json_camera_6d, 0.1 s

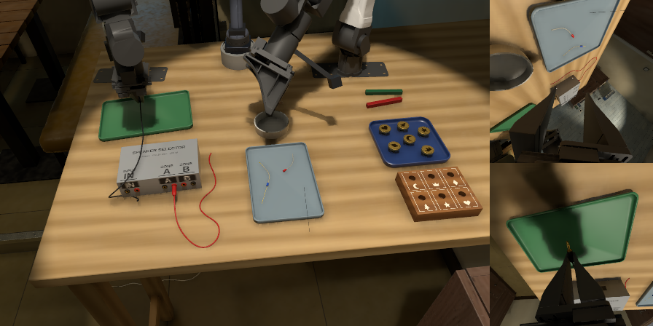R -248 -154 934, 4 77 64, 99 -13 10, 8. L 53 -108 801, -49 87 9, -7 6 -100, 52. Camera 620, -5 -68 -73
{"right": {"position": [-0.248, -0.154, 0.934], "rotation": [-0.165, -0.623, 0.765, 0.986, -0.134, 0.103], "gripper": 0.008}, "left": {"position": [0.053, -0.108, 0.801], "rotation": [0.869, 0.494, -0.030, -0.068, 0.059, -0.996], "gripper": 0.052}}

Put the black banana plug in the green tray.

{"right": {"position": [-0.248, -0.153, 0.935], "rotation": [-0.164, -0.621, 0.766, 0.986, -0.134, 0.103], "gripper": 0.004}, "left": {"position": [0.053, -0.108, 0.801], "rotation": [0.869, 0.493, -0.031, -0.069, 0.060, -0.996], "gripper": 0.052}}
